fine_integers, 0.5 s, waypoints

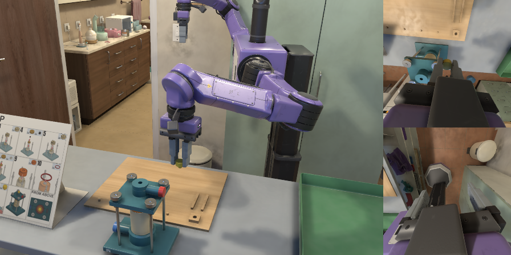R 359 -225 399, 0 0 -100, 0 -100 0, 94. L 298 607 227, 0 0 -100, -95 31 0, 22. Base. Camera 234 1396 676, 4 -91 -41, -100 -6 3
35920,-22496,39891,-31413,3,-12,9400,29838,60674,22698,-18510,25376,-38,2214,0,0,0

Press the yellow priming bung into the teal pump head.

35991,-22470,39884,-31415,10,0,9400,38619,66587,23573,-18520,25355,-22,6,0,0,0
